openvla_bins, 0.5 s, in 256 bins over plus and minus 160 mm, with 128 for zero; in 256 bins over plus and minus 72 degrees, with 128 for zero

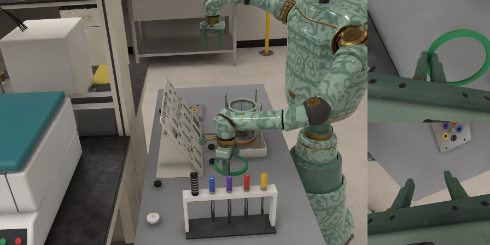R 141 -365 1896, 6 86 50, -96 -9 28, 60. L 157 179 1438, 6 87 49, 35 -47 81, 8. Base. Camera 982, -6 -87 -50

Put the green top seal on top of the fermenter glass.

128 128 128 128 128 128 139 133 25 115 128 128 128 0 128 128 128
